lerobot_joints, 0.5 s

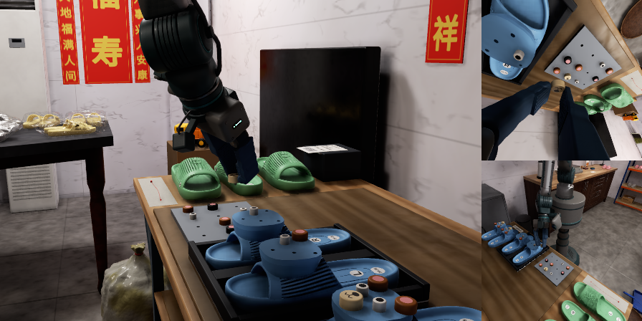R joints -48 39 121 -37 -18 41, 394 470 140, 24 54 -81, -75 63 21, 20. Torso joints 264. Camera 489 -287 322, -11 97 -22, 99 11 0
{"j1.pos": -47.8, "j2.pos": 39.0, "j3.pos": 121.0, "j4.pos": -37.0, "j5.pos": -18.2, "j6.pos": 40.9, "grip.pos": 22, "t1.pos": 263.6}

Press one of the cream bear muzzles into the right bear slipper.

{"j1.pos": -43.6, "j2.pos": 36.0, "j3.pos": 126.4, "j4.pos": -20.2, "j5.pos": -19.4, "j6.pos": 30.6, "grip.pos": 18, "t1.pos": 263.6}
